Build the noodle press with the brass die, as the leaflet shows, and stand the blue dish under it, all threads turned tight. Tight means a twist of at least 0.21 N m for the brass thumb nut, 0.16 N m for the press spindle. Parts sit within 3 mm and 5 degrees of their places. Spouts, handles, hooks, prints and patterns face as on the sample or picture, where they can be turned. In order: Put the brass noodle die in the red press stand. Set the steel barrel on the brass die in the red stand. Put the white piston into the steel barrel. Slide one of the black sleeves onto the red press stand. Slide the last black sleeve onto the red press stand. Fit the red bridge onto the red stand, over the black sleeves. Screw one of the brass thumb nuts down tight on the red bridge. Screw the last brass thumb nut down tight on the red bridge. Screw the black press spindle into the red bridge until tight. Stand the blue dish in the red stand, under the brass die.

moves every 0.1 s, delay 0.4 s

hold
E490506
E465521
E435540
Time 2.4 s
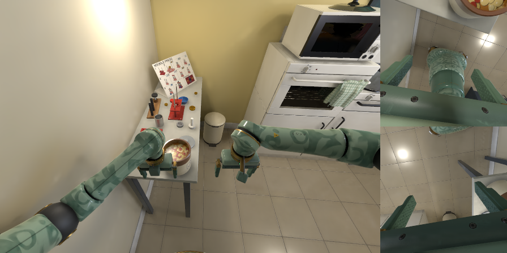C544 R541631320500600500400500500110e607561293 L472642322501600500600499500110e421603273 E500545

E414552
E414552
E436539
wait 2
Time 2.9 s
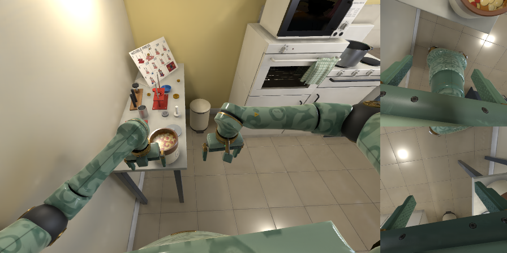C549 R530630325500600500401500487110e598560307 L460640319501600500599499513110e416602263 E493549

hold
hold
hold
hold
hold
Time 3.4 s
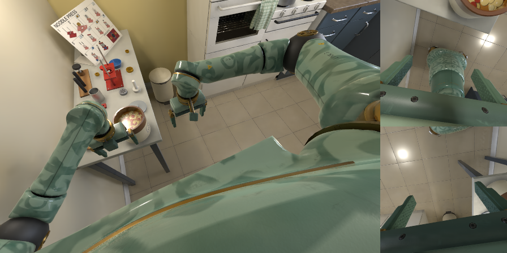C560 R499627332500600500410500456110e569557336 L435637304501600500590499543110e411598237 E474560

B500499501
B502497503
B504493507
B506489510
R501500501 B507486513
B509483517
B511479520
B513476523
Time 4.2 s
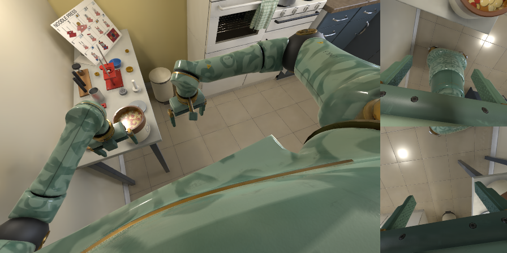C560 R498626332500600501410500456110e569557337 L435637304501600500590499544110e411598238 E474560

B515473526
B516470529
R500500500 B518467532
B520465535
B521462538
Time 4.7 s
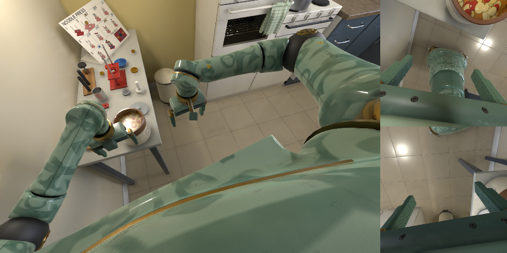C560 R499626332500600501410500456110e569557337 L435637304501600500590499544110e411598238 E474560

B523459540
B524457542
B526454545
B527452546
B528451548
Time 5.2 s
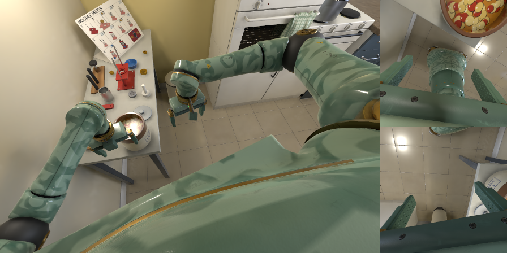C560 R498626332500600501410500456110e569557340 L435637304501600500590499544110e412598238 E474560

B529449551
B530447552
B531445553
B532444554
B533444556
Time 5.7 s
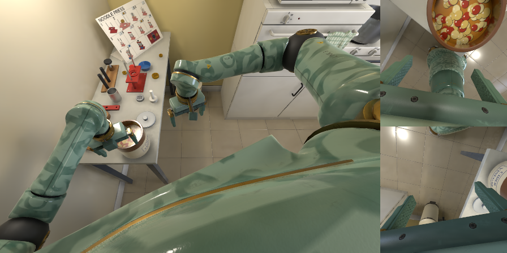C560 R498626332500600500410500456110e569557336 L435637304501600500590499544110e411598237 E474560

B533443557
B533443557
B534442557
B534441557
B534441557
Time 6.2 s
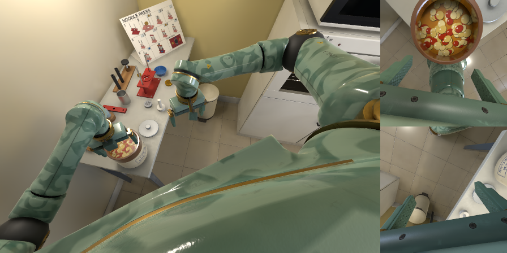C560 R498626332500600500410500456110e568557336 L435637304501600500590499544110e410598237 E474560

B534441558
B533443557
B534443557
B534442557
B532444555
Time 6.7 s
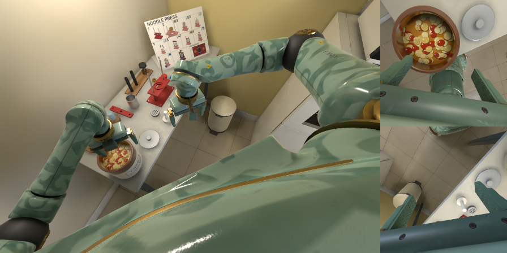C560 R498626332500600500410500456110e569557337 L435637304501600500590499544110e411598238 E474560

B532445554
L500499499 B531447552
B529448551
B529449551
B528451548
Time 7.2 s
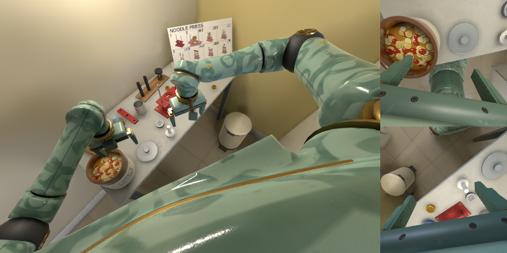C560 R498627332500600500410500456110e569557336 L435637304501600500590499544110e411598237 E474560

B527453546
B526454545
B524457541
B522460539
B521462537
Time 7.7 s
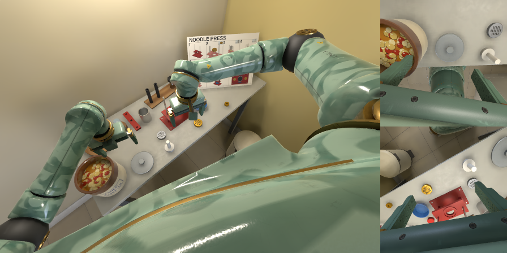C560 R498627332500600500410500456110e568557336 L435637304501600500590499544110e410598237 E474560

B519465534
B518468531
B516470529
B514474526
B512477522
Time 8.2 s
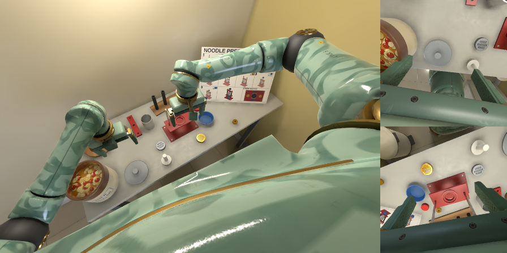C560 R498627332500600500410500456110e569557336 L435637304501600500590499544110e410598237 E474560

B511480519
B509484516
B507486514
B505490510
B504494506
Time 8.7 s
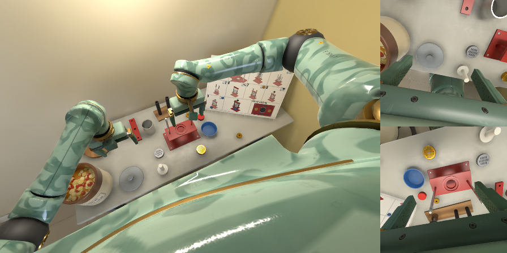C560 R498627332500600500410500456110e569557336 L435637304501600500590499544110e411598237 E474560

B502497503
hold
hold
hold
hold
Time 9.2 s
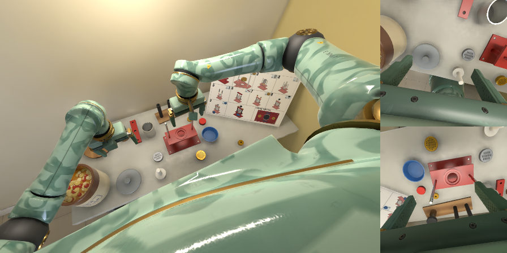C560 R498627332500600500410500456110e569557336 L435637304501600500590499544110e410598237 E474560

L500500500
hold
hold
R502501497500503500460 L487497495
R504505495500507500460 L473493491
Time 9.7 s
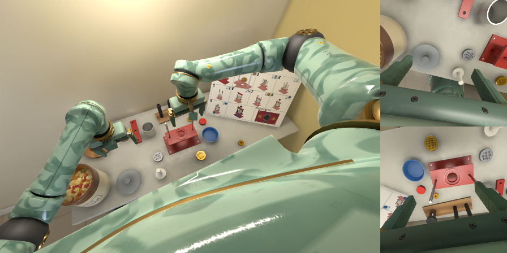C560 R498627332500600500410500456110e569557336 L435637304501600500590499544110e411598237 E474560

R506512492500512500470 L462491487
R507518490500516500500 L456490484e476492480
R508522489500518500500 L454489483e478491478
R508523490500518500500 L454489484e479489479
R508523490500518500500 L454489484e480488480
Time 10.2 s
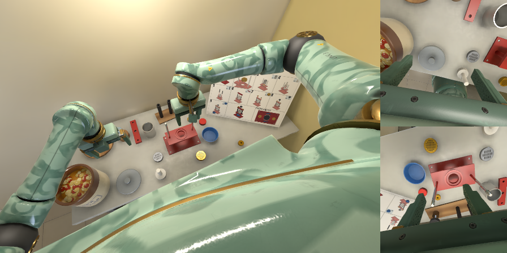C560 R500628331500600500407500463066e570558336 L427635301501600500590499544110e407597235 E474560

R508523490500518500500 L452490483499500501500e481488481
R508522490500518500500 L453490483e483487482
R508523490500518500500 L456490485500500501500e486488484
R508523490500519500500 L464491487e489490487
R508522490500518500500 L475494490e493494492
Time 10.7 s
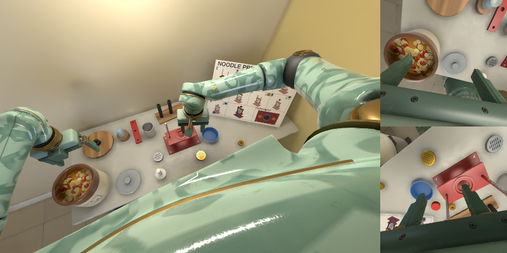C560 R504641325500600500400500497066e573566332 L401629292501600500590499544110e394592223 E474560

R508523490500518500500 L486496495
R508523490501518500500
R508523490501518500500
R508523491500518500500
R508523491500518500500
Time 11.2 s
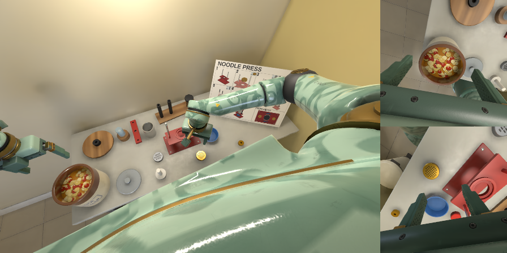C560 R508654320500600500405500532066e576575326 L382625285500600500590500544110e388586215 E474560

R507523491500518500500
R505522493500516500500e500509492
R504520495500514501500e498507494
R502516497500509501500
R501513499
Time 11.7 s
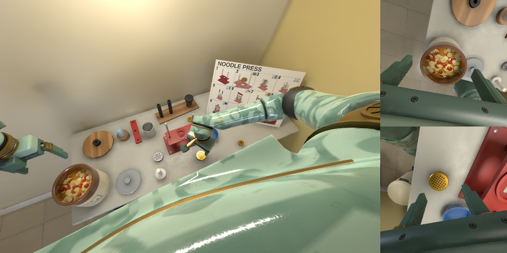C560 R513667315501600500422501563066e579584319 L381625285500600500590500544110e387586215 E474560

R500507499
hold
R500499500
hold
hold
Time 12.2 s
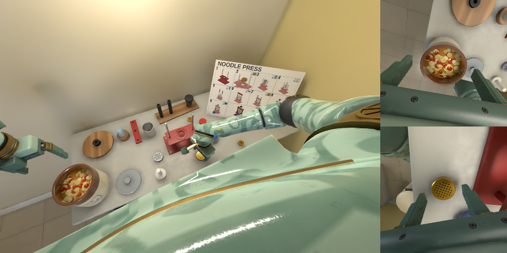C560 R514677313500600500434500575066e578588315 L381625286500600500590500544110e387586215 E474560

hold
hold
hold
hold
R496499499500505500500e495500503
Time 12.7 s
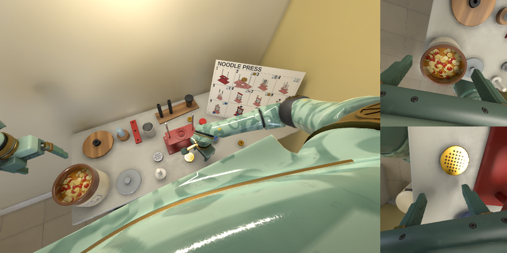C560 R514677313500600500434500575066e578588315 L381625285500600500590500544110e387586215 E474560

R491498499500511499500e490499506
R488496498500515499500e488499506
R487495498500517500500e488498505
R486496498500518500500e487499505
R486496498500518500500e486499506
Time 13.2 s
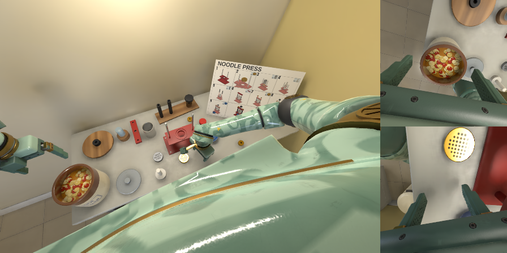C560 R513676313500600500438500579066e577588315 L381625285500600500590500544110e387586215 E474560

R485497497500518500500e485498506
R485498498500517500500e484497507
R486500498500517500500e484498505
R489503498500516500500e486500502
R493506498500512500500e490502500
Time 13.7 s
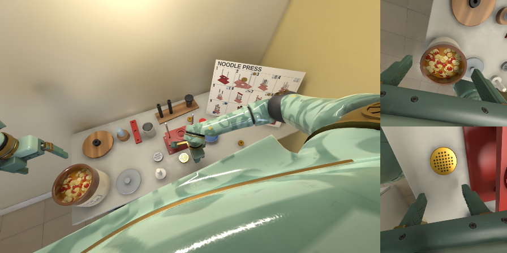C560 R505674312500600500468500595066e570588318 L381625285500600500590500544110e387586215 E474560

R497508499500507500500e494503499
R499505500500504500500e497501499
R500501500
hold
hold
